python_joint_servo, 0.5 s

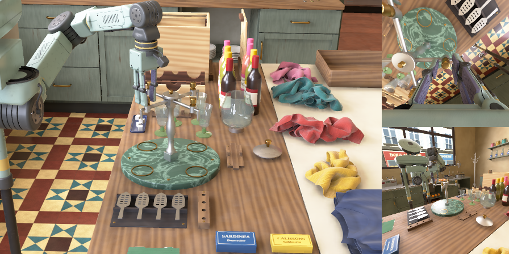R joints -82 110 61 116 58 105 2, 572 108 260, 0 0 -100, -71 -70 0, 30. Torso joints 619. Base. Camera 708 -1403 858, 0 91 -42, 100 1 2
arm.servo_j([-1.429, 1.925, 1.072, 2.027, 1.013, 1.826, 0.027])
arm.gripper.move(0.030)
torso.move(0.619)
base.move(0.000, 0.000, 0.000)

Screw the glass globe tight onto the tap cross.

arm.servo_j([-1.622, 1.795, 0.920, 2.062, 0.950, 1.765, 0.242])
